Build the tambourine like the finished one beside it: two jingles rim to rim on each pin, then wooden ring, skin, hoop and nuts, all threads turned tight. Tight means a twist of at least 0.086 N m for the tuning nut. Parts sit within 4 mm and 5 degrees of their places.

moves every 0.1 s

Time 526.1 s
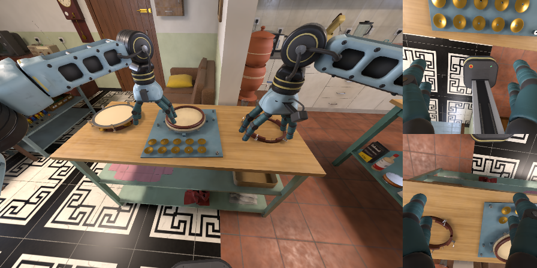C542 R550565326500600500400500495112t519434631i519566631m481566631r481434631e607523277 L460570350500600500600500505112t519566631i519434631m481434631r481566631e415527290 E497543

R500499499 L500499499
E491508
E470525
L499500498 E449542
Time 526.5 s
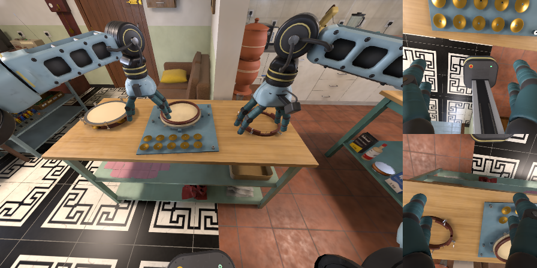C544 R546564328500600500400500492112t519434631i519566631m481566631r481434631e606523282 L456569349500600500600500509112t519566631i519434631m481434631r481566631e413526287 E495544

R499500498 E442547
E456536
hold
hold
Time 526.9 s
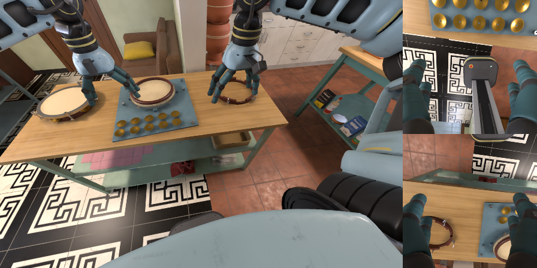C554 R526562338500600500404500472112t519434631i519566631m481566631r481434631e593520304 L433566340500600500596500528112t519566631i519434631m481434631r481566631e403523271 E483554

hold
hold
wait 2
R513507501500497500500t500504500i500496500m500496500r500504500 L496502496
R527516504500495500500t500512500i500488500m500488500r500512500 L489506491
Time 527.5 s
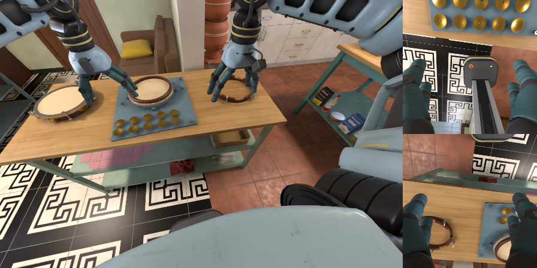C554 R527563338500600500405500470111t519437631i519564631m481564631r481436631e594520305 L432566340500600500596500529112t519566631i519434631m481434631r481566631e403523270 E482554

R546527508500491500500t500512500 L478513483
R561535511500488500500t500511500i500489500m500489500r500511500 L468519476
R570541512500486500500t500511499i500490499m500490499r500510499 L458525469
R574544512500485499500t500511500i500489500m500489500r500511500 L452528464
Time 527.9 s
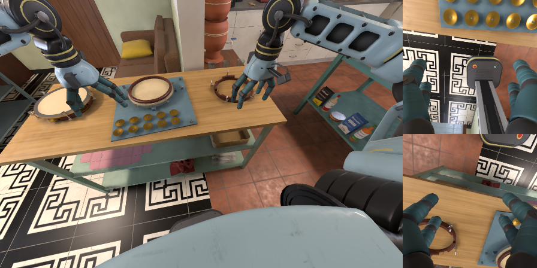C554 R546574342499600499410499457081t519452631i519550631m481550631r481450631e605530299 L421573333500600500596500529112t519566631i519434631m481434631r481566631e394526263 E482554

R575545513501485499500t500511500i500489500m500489500r500511500 L449530462
R576545513501485499500t500512500i500488500m500488500r500512500 L447531461
R576545513501485499500t500512500i500489500m500489500r500511500 L447531462
R576545513501485499500t500512500i500489500m500489500r500511500 L448531461e477517456
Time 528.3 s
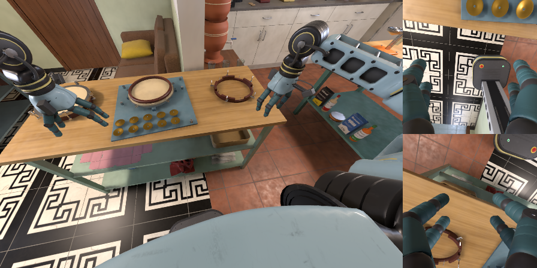C554 R570589347498600500418499443054t519467631i519537631m481537631r481463631e616543287 L404583321500600500596500529112t519566631i519434631m481434631r481566631e382532249 E482554

R577545513500485498500t500510500i500488500m500488500r500512500 L448531461e481517457
R577545513500485498500t500505500i500490500m500490500r500510500 L448531462e484518456
R576545513501485498500t500503500i500494500m500494500r500506500 L450530463e488516460
R574544513501486499500t500503499i500497499m500497499r500503499 L455527467e491516464
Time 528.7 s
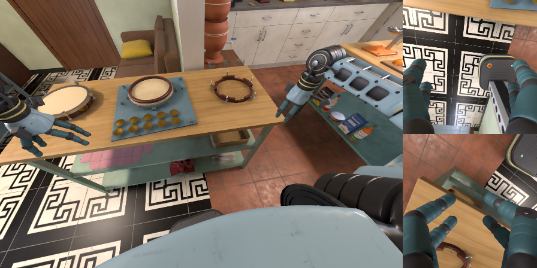C554 R594603351499600499429499430036t519474631i519527631m481527631r481473631e620549280 L387593309500600500596499529112t519566631i519434631m481434631r481566631e376538235 E482554

R566538511501487499500t500507499i500492498m500492498r500508498 L465521474e495511474
R554530509501490499500t500501500i500499500m500499500r500501500 L475515481
R535519505 L486508489
R518509503
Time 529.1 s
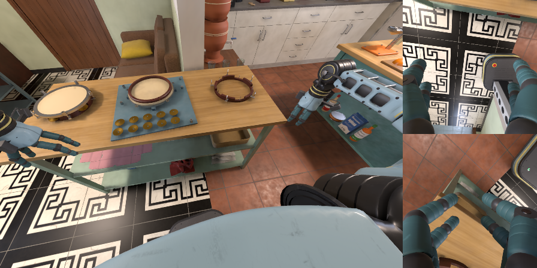C554 R611612354499600499437499423032t519476631i519524631m481524631r481476631e620550278 L379597304500600500596500529112t519566631i519434631m481434631r481566631e375541227 E482554

Rt500498500i500501500m500501500r500499500
R502500500501499499500
hold
hold
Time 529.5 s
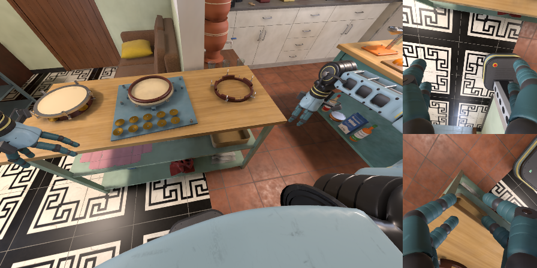C554 R612613354500600500437500422034t519475631i519525631m481525631r481475631e620550278 L379597304500600500596500529112t519566631i519434631m481434631r481566631e375541227 E482554

L500500499
hold
hold
R499499498 L500500498
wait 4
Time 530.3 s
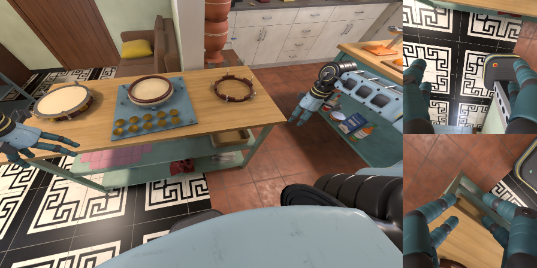C554 R611613354500600500437500422034t519475631i519525631m481525631r481475631e620551278 L379597303500600500596500529112t519566631i519434631m481434631r481566631e375541227 E482554

B503501502
B511504507
B522509513
B533514520
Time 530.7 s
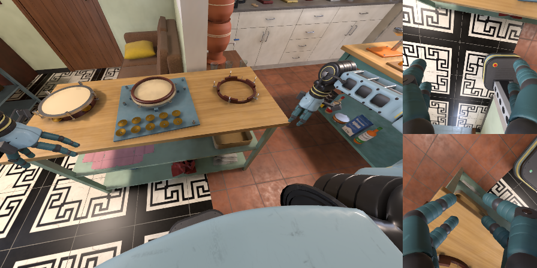C554 R611613355499600501437500422034t519475631i519525631m481525631r481475631e618551282 L378597304500600500596500529112t519566631i519434631m481434631r481566631e372541229 E482554

B542519526
B548522530
B552523532
B553523533
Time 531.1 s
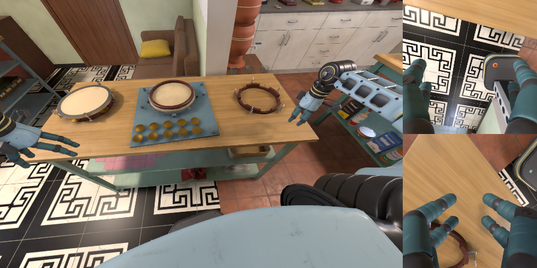C554 R611613354500600500437500422034t519475631i519525631m481525631r481475631e620550278 L378597303500600500596500529112t519566631i519434631m481434631r481566631e375541227 E482554

B550522532
B546520529
B539517524
B530513519
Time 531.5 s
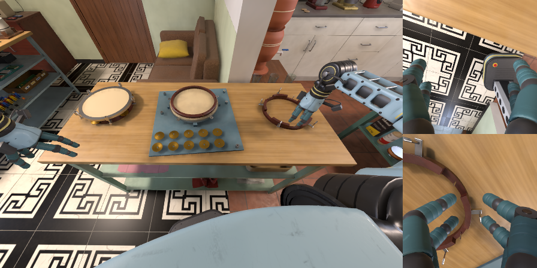C554 R612613353500600500437500422034t519475631i519525631m481525631r481475631e621551277 L379597303500600500596500529112t519566631i519434631m481434631r481566631e375541226 E482554

B519508512
R502499497
hold
hold
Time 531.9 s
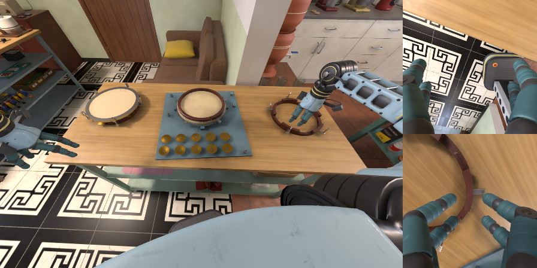C554 R612612353500600500437500422034t519475631i519525631m481525631r481475631e621551277 L379597303500600500596500529112t519566631i519434631m481434631r481566631e375541225 E482554

hold
hold
hold
L499500499
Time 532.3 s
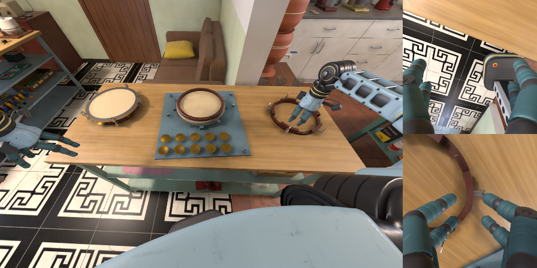C554 R611613354500600500437500422034t519475631i519525631m481525631r481475631e620550278 L379597303500600500596500529112t519566631i519434631m481434631r481566631e375541227 E482554

hold
hold
hold
hold
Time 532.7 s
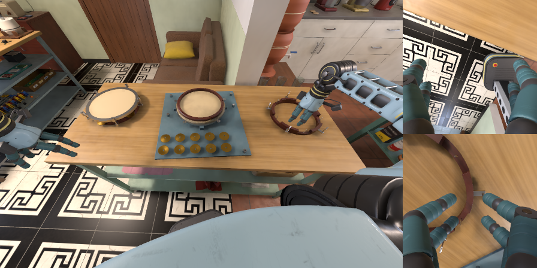C554 R611613354500600500437500422034t519475631i519525631m481525631r481475631e620551278 L379597303500600500596500529112t519566631i519434631m481434631r481566631e375541227 E482554

R500509499
R500520498
R501531498
R501537498
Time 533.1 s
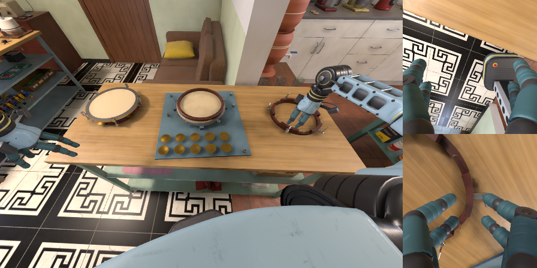C554 R611618354500600500438500422034t519475631i519525631m481525631r481475631e620551279 L379597303500600500596500529112t519566631i519434631m481434631r481566631e375541227 E482554

R501535498
R500529498
R500517499
R500508499
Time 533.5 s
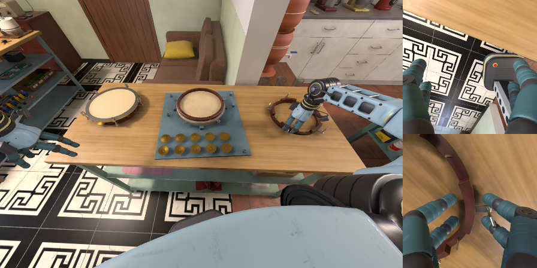C554 R612627354500600500438500422034t519475631i519525631m481525631r481475631e619551281 L379597303500600500596500529112t519566631i519434631m481434631r481566631e375541227 E482554

hold
hold
hold
Rt500506500i500494500m500494500r500506500
Rt500512500i500488500m500488500r500512500
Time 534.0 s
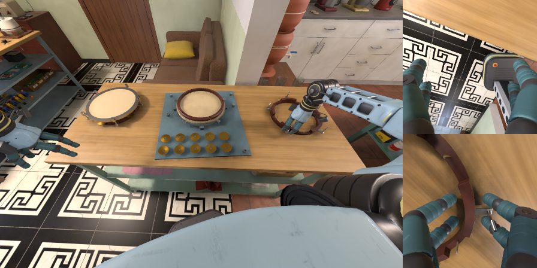C554 R612629354500600500437500422033t519475631i519525631m481525631r481475631e619551281 L379597303500600500596500529112t519566631i519434631m481434631r481566631e375541227 E482554

Rt500512500r500512500
Rt500503499i500495499m500495499r500505499
Rt500510496i500484494m500484494r500515494
Rt500514493i500478489m500477489r500522489
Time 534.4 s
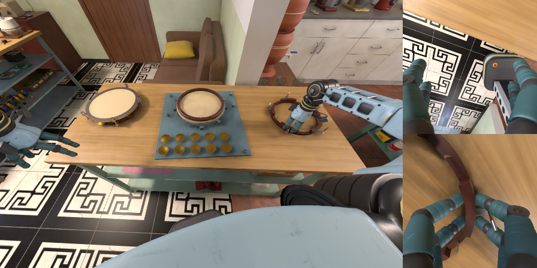C554 R612629354500600500437500422009t519487630i519512630m481513630r481487630e619551281 L379597303500600500596500529112t519566631i519434631m481434631r481566631e375541227 E482554

R499499498t500516493i500476488m500476488r500524488
R496499494i500476487m500476487r500524487
R492499488t500515493r500524487
R486499480
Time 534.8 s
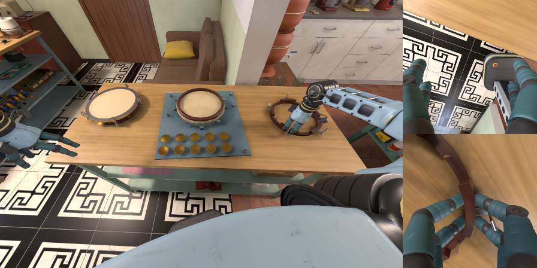C554 R610629352500600500437500422008t518487629i519511630m481512630r481488630e620551279 L379597303500600500596500529112t519566631i519434631m481434631r481566631e375541226 E482554

R481499473t500516493m500476486r500525486
R476499466m500475486
R472498461
R470499459t500516492i500475486r500526485
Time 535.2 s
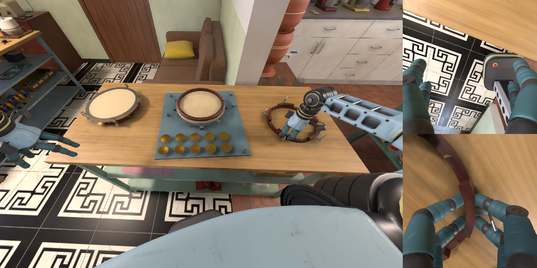C554 R602629341500600501437501422007t518488629i519511630m481512630r481488630e622553271 L379597303500600500596500529112t519566631i519434631m481434631r481566631e375541227 E482554

R469499457
R469499457e504507472
R470499457e502507475
R472499460e501507477
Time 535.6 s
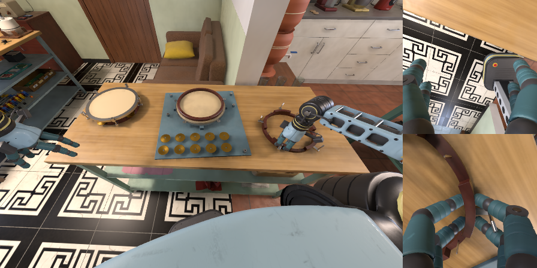C554 R592629328500600501437501422007t518488629i519511630m481512630r481488630e624555261 L379597303500600500596500529112t519566631i519434631m481434631r481566631e375541227 E482554

R474499464
R479499471
R484499478
R490499486
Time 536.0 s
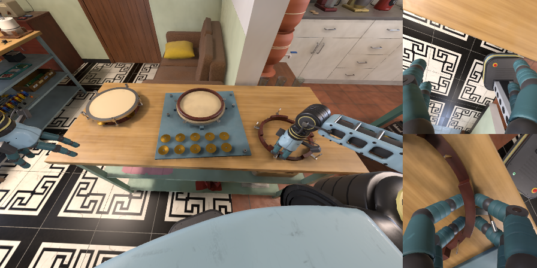C554 R586629320500600501437501422007t518488629i519511630m481512630r481488630e624556256 L379597303500600500596500529112t519566631i519434631m481434631r481566631e375541227 E482554

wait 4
Rt500508497i500487494m500486494r500514494
Rt500499500i500499500m500499500r500499500
Rt500498500i500502500m500502500r500498500
Rt500496500i500504500m500504500r500496500
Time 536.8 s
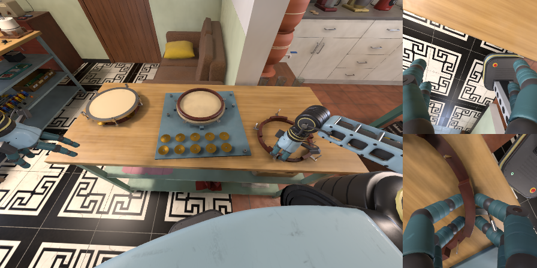C554 R585629318500600500437500422011t518485630i519513630m481513630r481486630e624556255 L379597303500600500596500529112t519566631i519434631m481434631r481566631e375541227 E482554

Rt500493500i500508500m500508500r500493500
Rt500492501i500509501m500509501r500492501
Rt500495501m500507501
hold
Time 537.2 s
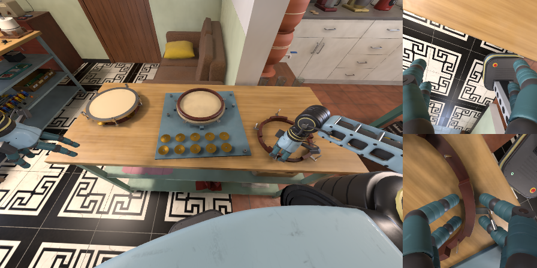C554 R585629318500600500437500422027t518478630i519521631m481522631r481479631e624556255 L379597303500600500596500529112t519566631i519434631m481434631r481566631e375541227 E482554

R501496499
R500488499
R500477499t500499500
R500464499e499504495
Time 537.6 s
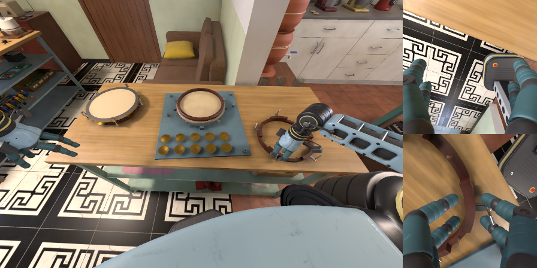C554 R585625318500600500437500422029t518477631i519523631m481523631r481477631e624556254 L379597303500600500596500529112t519566631i519434631m481434631r481566631e375541227 E482554

R500459499e499504496
R500463499e499505498
R500473499e500502499
R500485498
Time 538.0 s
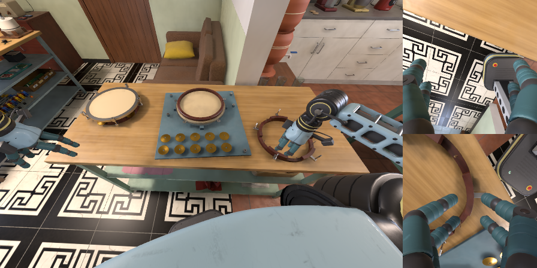C554 R585614318500600501438500422030t518477631i519523631m481523631r481477631e624557252 L379597304500600500596500529112t519566631i519434631m481434631r481566631e375541227 E482554

hold
hold
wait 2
Rt500498501i500503501m500502501r500497501
Rt500488503i500513503m500513503r500487503
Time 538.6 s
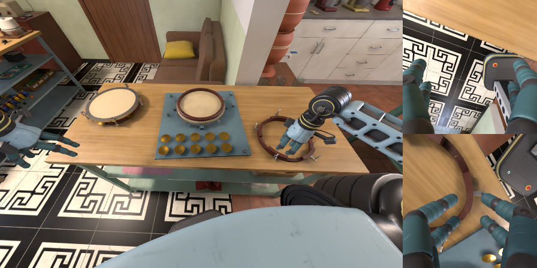C554 R585612318500600500437500422030t518476631i519523631m481523631r481477631e624557252 L379597303500600500596500529112t519566631i519434631m481434631r481566631e375541227 E482554

Rt500476503i500528503m500528503r500472503
Rt500467500i500536500m500534500r500464500
Rt500470497i500532497m500532497r500468497
Rt501480497
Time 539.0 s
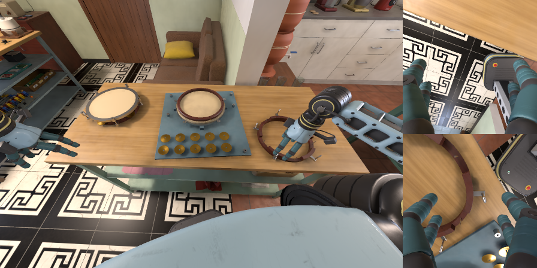C554 R585612318500600500437500422096t518444633i519556634m481555634r481444634e624557252 L379597303500600500596500529112t519566631i519434631m481434631r481566631e375541227 E482554

hold
hold
Rt500499500
R500499500500498499500
R500496503500492497500
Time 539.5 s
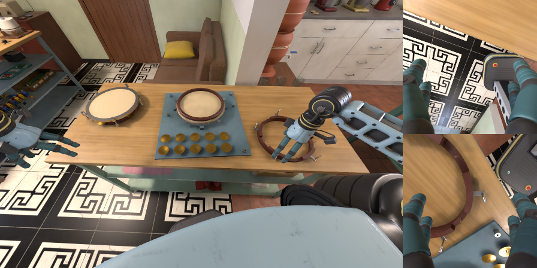C554 R585612318500600500438500422112t519434631i519565631m481566631r481435631e624557252 L379597303500600500596500529112t519566631i519434631m481434631r481566631e375541227 E482554

R499490509500480493500e501487520
R495482516499464489500e500478535
R484477523497448486500e498476550
R467475528495433486500e491478565
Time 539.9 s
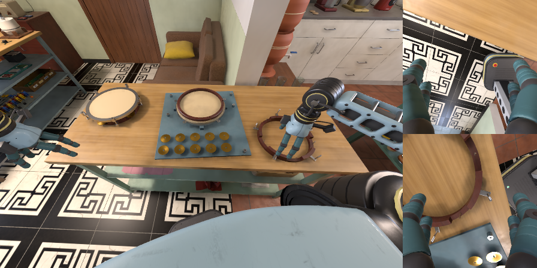C554 R583608323510599501467504406112t519434631i519565631m481566631r481435631e624552262 L378597304500600500596500529112t519566631i519434631m481434631r481566631e375541227 E482554

R447477528493421488500e481486575
R429481524490413491500e472496579 Le499500500
R415487514489411496500e464511577 Le499501500
R408493502487413502500e458527569
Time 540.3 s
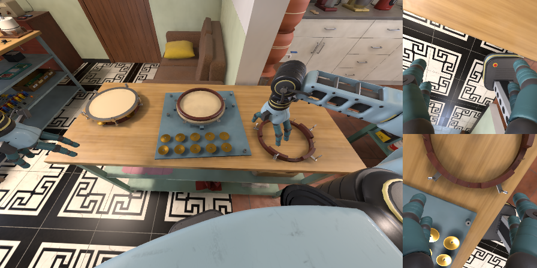C554 R564600332520598506555493417112t519434631i519565631m481566631r481434631e617548286 L379597303500600500596500529112t519566631i519434631m481434631r481566631e375540227 E482554

R409497491487421508500e456539556
R420499484488432512500e459543541
R437498483490446513500e466540527
R456498485493462511500e475531516
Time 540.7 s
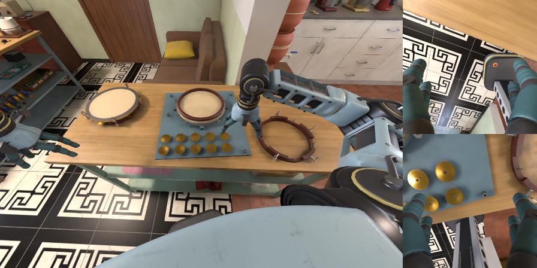C554 R537600329507600503599494485112t519434631i519565631m481566631r481434631e604561302 L379597303500600500596500529112t519566631i519434631m481434631r481566631e375541226 E482554

R475498490496478507500e485519508
R489499495498490504500e493510503
hold
hold
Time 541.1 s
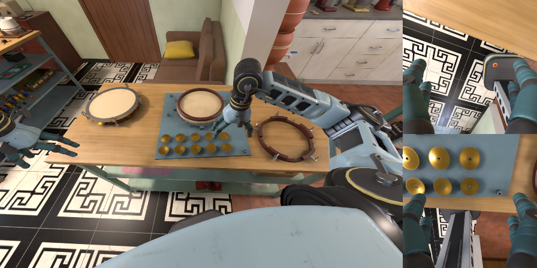C554 R530599326501600500600499504112t519434631i519565631m481566631r481434631e600566305 L379597303500600500596500529112t519566631i519434631m481434631r481566631e375541227 E482554

hold
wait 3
R502500499
hold
hold
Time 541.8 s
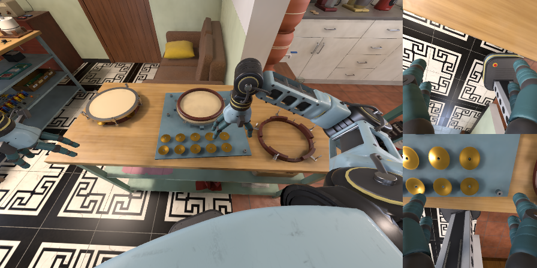C554 R530600326500600500600500504112t519434631i519565631m481566631r481434631e600566304 L379597303500600500596500529112t519566631i519434631m481434631r481566631e375541227 E482554

hold
hold
R501512499t500512500i500488500m500488500r500512500
R501526499
R500547499t500511500i500489500m500489500r500511500
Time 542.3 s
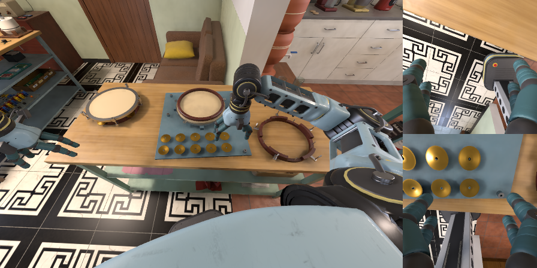C554 R531604327500600500600500504095t519444631i519556631m481556632r481444632e601567304 L379597303500600500596500529112t519566631i519434631m481434631r481566631e375541227 E482554

R501560499t500510499i500489499m500490499r500510499
R501560499t500511499i500489499m500490500r500511499
R501550498t500511494i500489494m500489495r500511494
R501532498t500514486i500487486m500489488r500513487
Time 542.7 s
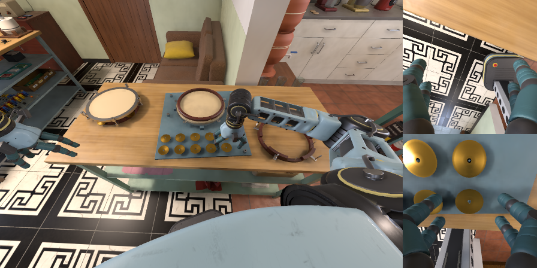C554 R530621327500600499600500504073t519456630i519545630m481546631r481455630e602572300 L379597303500600500596500529112t519566631i519434631m481434631r481566631e375541227 E482554

Rt500516483i500484483m500484483r500517483
Rt500510490i500489490m500488489r500511490
Rt500502499i500494498m500492497r500506497
Rt500502497i500496495m500496495r500503495
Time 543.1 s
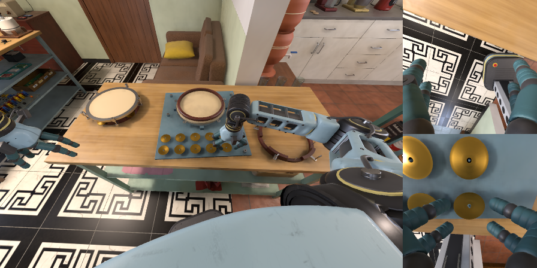C554 R531625326500600500600500504045t519469616i519530617m481530618r481470617e602573300 L379597303500600500596500529112t519566631i519434631m481434631r481566631e375541227 E482554

Rt500504498i500494498m500495498r500505498
Rt500510494i500486493m500487494r500514494
Rt500501499i500499499m500499499r500502499 L501499499
Rt500504498i500494496m500493496r500507496 L501498499
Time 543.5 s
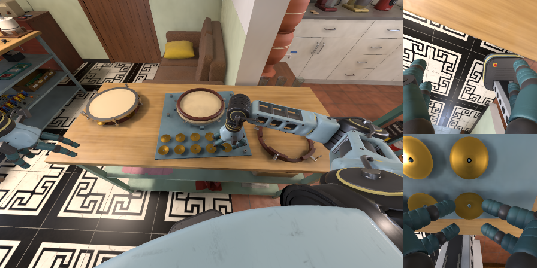C554 R530625326500600500600500504030t519476612i519522612m481523613r481478613e602573300 L379597303500600500596500529112t519566631i519434631m481434631r481566631e375541227 E482554

Rt500496501i500506500m500505499r500494500
Rt500497500i500505500r500495500
L501499499
Rr500497500
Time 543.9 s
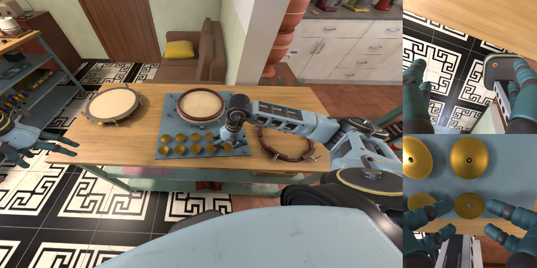C554 R530625326500600500600500504037t519473612i519526612m481526612r481474612e602573300 L379597303500600500596500529112t519566631i519434631m481434631r481566631e375541227 E482554

hold
hold
R500506499
R500512499
R501517499
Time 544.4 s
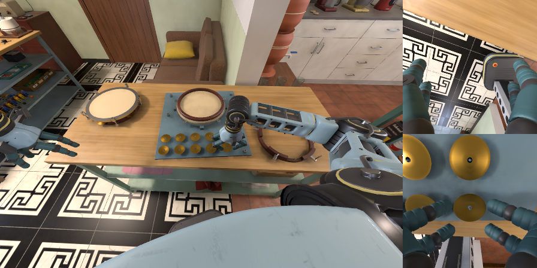C554 R530627326500600500600500504038t519472612i519527612m481527612r481472612e602573300 L379597303500600500596500529112t519566631i519434631m481434631r481566631e375541227 E482554

R501518500
R501513499
R501507499
hold
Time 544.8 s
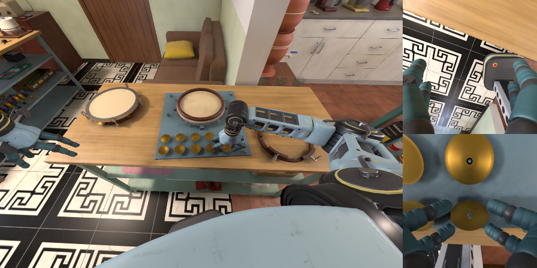C554 R530631326500600500600500504038t519472612i519527612m481527612r481472612e602574299 L379597303500600500596500529112t519566631i519434631m481434631r481566631e375541227 E482554

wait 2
Rt500509497i500491497m500492497r500509497
hold
Rt500508497m500492497r500508497
Rt500506499i500494499m500493499r500507499
